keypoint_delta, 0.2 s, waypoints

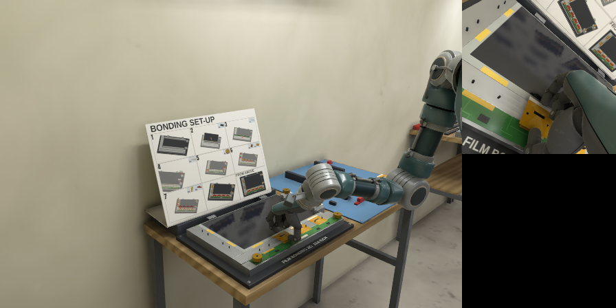R 149 536 933, 0 100 0, -66 0 76, 21, tips 16 21 107, 17 72 108, 6 43 69, -10 41 62, -22 39 56. Base. Camera 565, 0 30 95, 100 -1 0

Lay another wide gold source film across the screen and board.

R500502501497500503503500496t500501499i500498499m500500500r500500500l501500501 B500500500
